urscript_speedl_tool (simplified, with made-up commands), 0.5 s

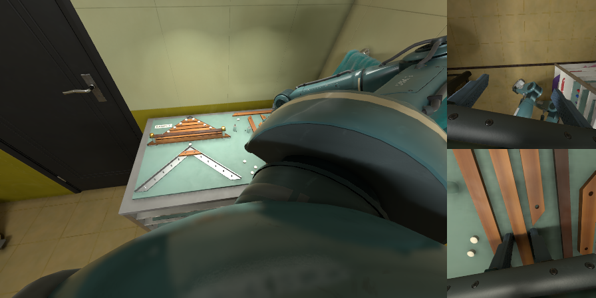R 214 481 470, 0 100 0, 99 0 17, 31. L -486 266 -246, -1 100 0, 13 0 99, 110. Base. Head -51 48. Camera 504, 0 75 67, 100 0 0

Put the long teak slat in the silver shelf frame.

right: speedl(in_tool([0.000, 0.000, 0.000, 0.00, 0.00, 0.00]), a=5)
right: rq_move(255)
left: speedl(in_tool([0.000, 0.000, 0.000, 0.00, 0.00, 0.00]), a=5)
left: rq_move(0)
set_base([0.000, 0.000, 0.000])
set_head([0.00, 0.00])
